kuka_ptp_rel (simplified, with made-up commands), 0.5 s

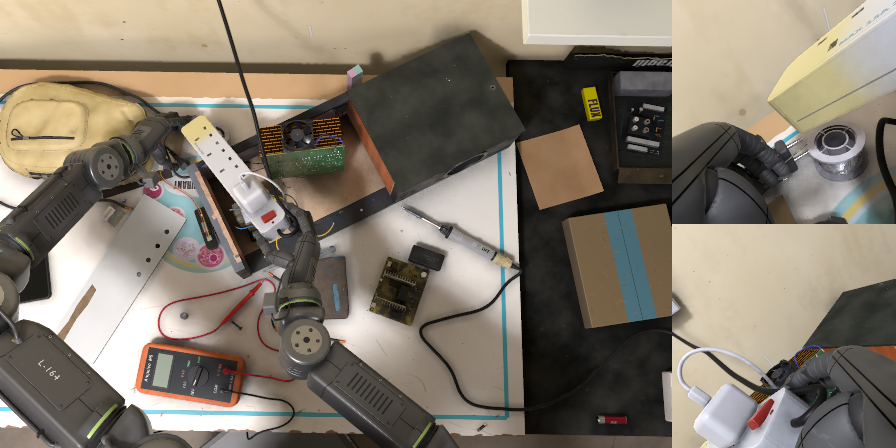R joints 84 -23 -98 80 -164 45 -19, 369 408 208, -15 92 -36, 99 12 -9, 44, tips 10 17 104, 18 75 105, 3 72 105, -10 62 102, -23 63 92. L joints 77 108 -113 83 136 -15 -15, 331 663 26, 25 -24 -94, -78 -62 -5, 59, tips 13 -3 105, 17 -75 105, 4 -75 105, -10 -75 102, -23 -77 91. Torso joints 630. Camera 332 201 1191, 11 15 -98, 79 -62 0

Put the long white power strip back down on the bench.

R: PTP_REL {A1 0.00, A2 0.03, A3 0.00, A4 0.06, A5 -0.03, A6 0.03, A7 0.02}
R: GRIP(29.3)
L: PTP_REL {A1 -7.52, A2 2.95, A3 10.61, A4 2.94, A5 -5.50, A6 -3.08, A7 6.99}
L: GRIP(57.2)
L: SET_thumb({thumb_x -0.1, thumb_y 0.0, thumb_z -0.1})
L: SET_little({little_x 1.1, little_y 1.4, little_z 1.2})
